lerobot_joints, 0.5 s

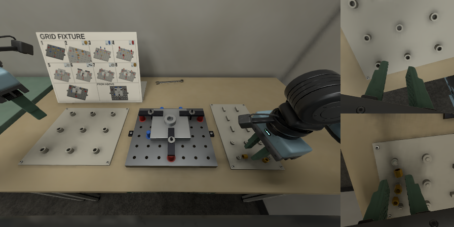R joints 115 63 -73 137 97 -100 -21, 360 -251 53, -1 0 -100, 99 11 -1, 26. L joints 138 71 -82 114 106 -109 16, 425 365 159, 0 0 -100, -51 -86 0, 29. Torso joints 342. Base. Head 0 48. Camera 215 0 384, 67 0 -74, 0 -100 0
{"right_j1.pos": 115.1, "right_j2.pos": 62.6, "right_j3.pos": -73.2, "right_j4.pos": 137.3, "right_j5.pos": 96.7, "right_j6.pos": -99.9, "right_j7.pos": -21.4, "right_grip.pos": 23, "left_j1.pos": 138.2, "left_j2.pos": 70.7, "left_j3.pos": -82.3, "left_j4.pos": 114.4, "left_j5.pos": 105.5, "left_j6.pos": -108.6, "left_j7.pos": 16.4, "left_grip.pos": 26, "t1.pos": 341.7, "forward.pos": 0.0, "left.pos": 0.0, "turn_left.pos": 0.0, "pan.pos": -0.1, "tilt.pos": 48.0}

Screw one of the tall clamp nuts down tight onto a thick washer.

{"right_j1.pos": 113.3, "right_j2.pos": 62.8, "right_j3.pos": -74.1, "right_j4.pos": 137.4, "right_j5.pos": 94.2, "right_j6.pos": -98.9, "right_j7.pos": -22.3, "right_grip.pos": 20, "left_j1.pos": 138.2, "left_j2.pos": 70.6, "left_j3.pos": -82.3, "left_j4.pos": 114.4, "left_j5.pos": 105.5, "left_j6.pos": -108.6, "left_j7.pos": 16.4, "left_grip.pos": 26, "t1.pos": 341.7, "forward.pos": 0.0, "left.pos": -0.1, "turn_left.pos": 0.0, "pan.pos": -0.3, "tilt.pos": 48.0}
